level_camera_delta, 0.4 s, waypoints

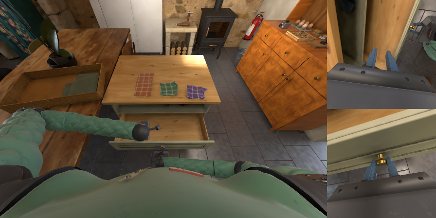R -14 1017 278, 1 74 67, 100 0 -1, 30. L -106 703 322, 4 88 48, 0 48 -88, 26. Base. Head 0 55. Camera 1482, 0 82 57, 100 0 0

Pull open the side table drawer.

R499499487500499500470 L500500500500500500500 B500500500
